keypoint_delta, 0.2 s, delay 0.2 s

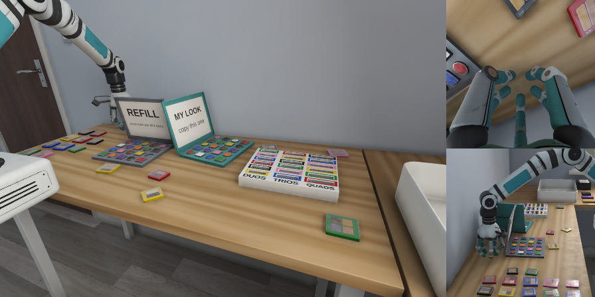R -443 284 1000, 2 100 2, 38 -2 92, 39, tips 0 -28 147, 26 -9 146, 16 22 146, -16 22 146, -26 -8 147. Base. Camera 333, -2 38 92, 100 4 0

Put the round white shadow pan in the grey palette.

R611499490500500504497500496t500500500i500500500m500500500r500500500l500500500 B500500500
